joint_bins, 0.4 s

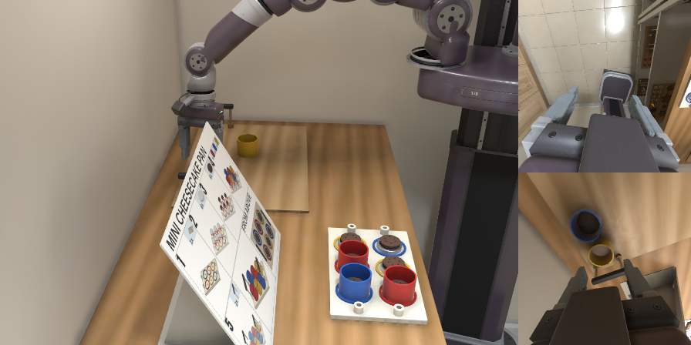R joints 67 63 20 48 9 48 104, 297 -674 970, 12 2 -99, -5 100 1, 68. L joints 4 26 15 105 0 34 -4, 442 211 1093, 0 0 -100, 0 -100 0, 94. Torso joints 862. Base. Camera 1437 -150 1594, -84 -28 -47, -32 95 0

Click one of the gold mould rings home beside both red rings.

129 135 124 121 128 131 127 184 128 128 128 128 128 128 128 255 128 128 128 128
